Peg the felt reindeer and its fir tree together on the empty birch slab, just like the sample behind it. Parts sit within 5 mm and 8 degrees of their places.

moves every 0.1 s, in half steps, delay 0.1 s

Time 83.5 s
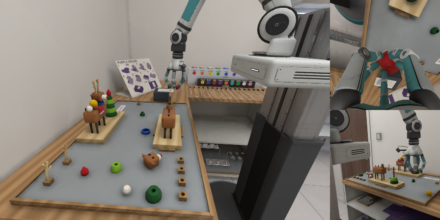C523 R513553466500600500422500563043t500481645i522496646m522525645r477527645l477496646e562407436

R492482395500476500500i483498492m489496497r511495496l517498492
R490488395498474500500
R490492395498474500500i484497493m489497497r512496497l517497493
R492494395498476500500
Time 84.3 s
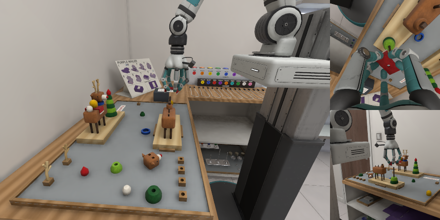C523 R509547421500600501405500531043t500480645i522495646m522526645r477527646l477494646e567401415

R490498395498476500500
R490504397498476500500i482496492m486498497r514498497l518496492
R491514407498480500500
R493522421498484502500
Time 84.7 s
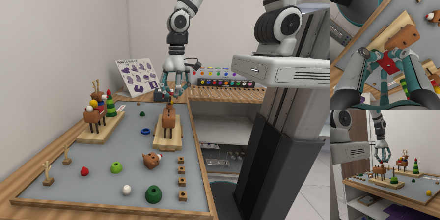C523 R507547397500600501401500513043t500481645i522495646m522526645r477527645l477494646e566402407

R497530449t500506497m486499496r515498496l519495491
R498534476498496500500
R501524494
hold
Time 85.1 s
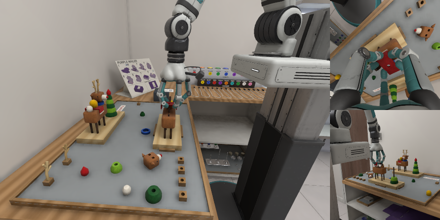C523 R506554385501600501400500505043t500480645i522494646m522526645r477527645l478493646e559406400

R502498502
hold
hold
hold
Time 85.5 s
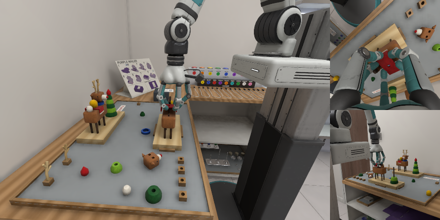C523 R506554385500600500400500505043t500480645i522494646m522526645r477527645l478493646e559406400

hold
R502498504
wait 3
R504502502
R504504502
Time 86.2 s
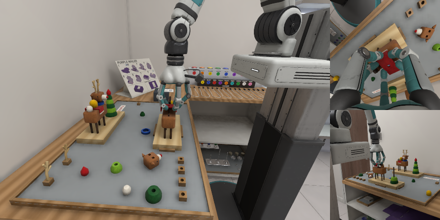C523 R506554385500600500400500505043t500480645i522494646m522526645r477527645l478493646e559406400

R504508502
R504512502
R502516502
R502514502
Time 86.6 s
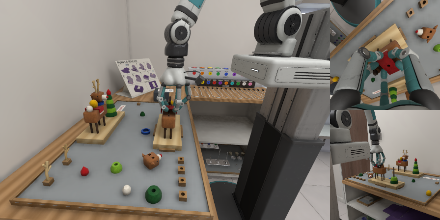C523 R506556385500600500400500505043t500480645i522494646m522526645r477527645l478493646e557407400

R502508502
hold
R502498502
hold
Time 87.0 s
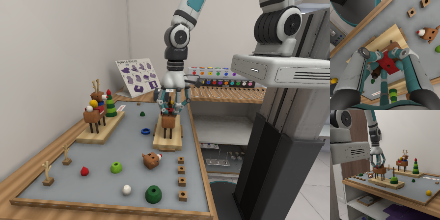C523 R506559385500600500400500505043t500480645i522494646m522526645r477527645l478493646e555408399

Rt500504499i487501494m493496498r508496498l514497494
Rt500501499i495499498m496500499r504500499l505499498
Rt500500499i500499500m500501500r500501500l499500500
Rt500500499i500499500
Rt500499500i501499500m500501500r500501500l500499500
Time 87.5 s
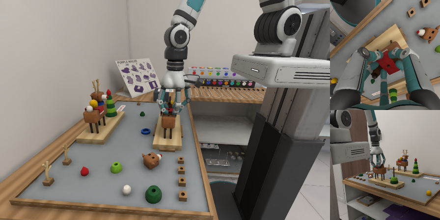C523 R506559385500600500400500505045t500479645i523495647m523526645r476527645l476494647e555408399

Rt500499500m500502500r500501500l500499500
Rt500497500i503498500m501504500r499503500l498498500
Rt500490500i508496499m503508500r497508500l491495499
Rt500485501i513494499m505513500r495513500l488494499
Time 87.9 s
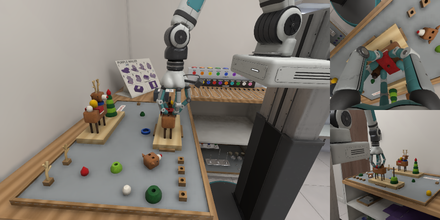C523 R506559385500600500400500505048t500478645i525494647m524527646r475528646l475493647e555408399

Rt500484501i514495500m506512501r494513501l487495500
Rt500486501i513495501m506510501r494511501l488496501
Rr497506501
Ri504498500m501502500r499502500
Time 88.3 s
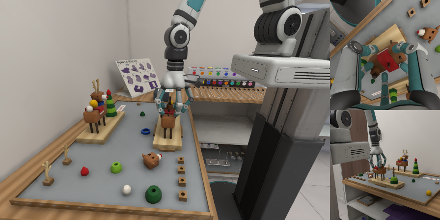C523 R506559385500600500400500505082t500458646i540487647m530541647r468543647l460487647e555408399

Rm499500500r501499500
R502494502m499499500
R502478502m498498500r502498500
R502460498t500501500i499501500m499499500r501499500l502501500
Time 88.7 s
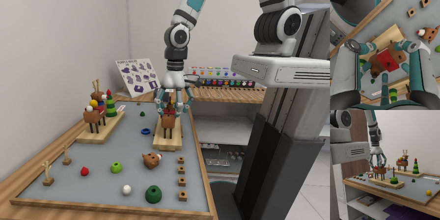C523 R506558385500600500400500505084t500456646i542486646m530542647r469543647l457486647e557407400

R495450485t500505500i495502500m497496500r503496500l506502500
R485452468t500508500i492503500m496494500r504494500l509503500
R471478443t500510500i490503500m494492500r506492500l510503500
R461508422t500511500i489503500m493491500r507491500l511504500
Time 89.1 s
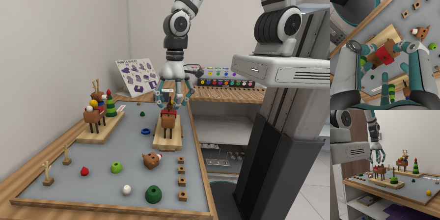C523 R504549382500600500400500505075t500460646i539488646m528539647r471540647l462488647e562405400

R458526414500498498500t500511500i489503500m493490500r507490500l511504500
R458532416t500505500i495501500m493490500r507490500l506502500
R460534418498498502500t500504500i495502500m493490500r507490500l505501499
R459536420t500501500i498501499m499498499r502497499
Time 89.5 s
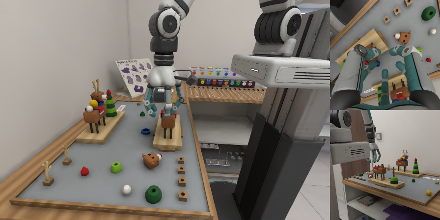C523 R495553364501600501400501504049t500472646i527491647m520528647r479529647l474492647e553412390

R460536418t500505499i493503498m498497498r503496498l508502497
R460536418t500501500i499500500m499498500r501498500l501500500
R461538420498498500500t500501501i499500501m498497501r502497501
R461540420t500499501
